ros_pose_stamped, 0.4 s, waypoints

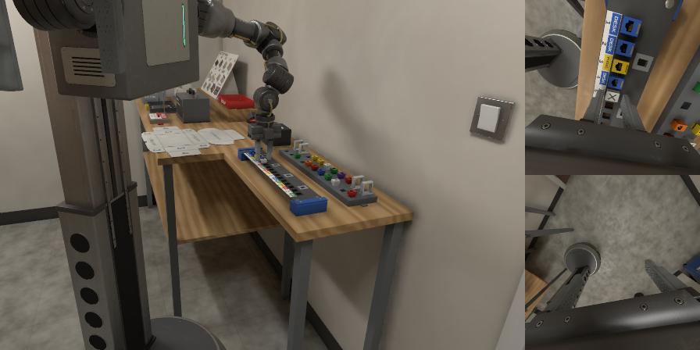R 329 -560 448, 0 0 -100, 0 -100 0, 110. L 282 381 58, 0 0 -100, 81 58 0, 32. Base. Camera 558 -823 479, -21 91 -37, 97 24 3
right_pose: {position: {x: 0.3290, y: -0.5599, z: 0.4476}, orientation: {x: 1.000, y: 0.000, z: 0.000, w: 0.000}}
right_gripper: {position: 0.1100}
left_pose: {position: {x: 0.2816, y: 0.3812, z: 0.0577}, orientation: {x: -0.458, y: -0.889, z: 0.001, w: 0.002}}
left_gripper: {position: 0.0318}
base: {forward: 0.0000, left: 0.0000, turn_left: 0.000}

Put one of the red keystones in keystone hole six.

right_pose: {position: {x: 0.3288, y: -0.5601, z: 0.4474}, orientation: {x: 1.000, y: 0.000, z: 0.000, w: 0.000}}
left_pose: {position: {x: 0.3127, y: 0.3839, z: 0.0766}, orientation: {x: -0.573, y: -0.820, z: 0.001, w: 0.001}}
base: {forward: -0.0001, left: 0.0000, turn_left: 0.000}
